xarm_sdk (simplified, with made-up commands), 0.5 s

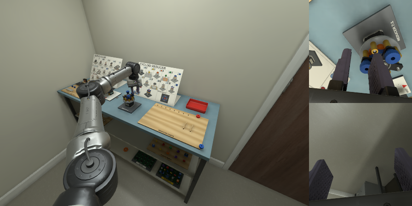R 377 -426 292, 0 0 -100, 0 -100 0, 94. L 109 864 152, 0 0 -100, -97 -23 0, 29. Base. Head 84 35. Camera 169 88 581, 9 82 -57, 99 -10 0
right.set_servo_cartesian([377.3, -426.2, 291.7, -180.0, 0.0, 0.0])
right.set_gripper_position(850)
left.set_servo_cartesian([108.6, 863.6, 152.0, 179.8, 0.3, -76.9])
left.set_gripper_position(261)
base.move(0.0, 0.0, 0.0)
head.move(84.0, 35.0)

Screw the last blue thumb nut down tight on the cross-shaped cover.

right.set_servo_cartesian([377.3, -426.8, 291.9, -180.0, 0.0, 0.0])
left.set_servo_cartesian([199.5, 757.2, 140.2, 179.8, -0.1, -40.8])
left.set_gripper_position(315)
base.move(-0.1, 0.0, 0.0)
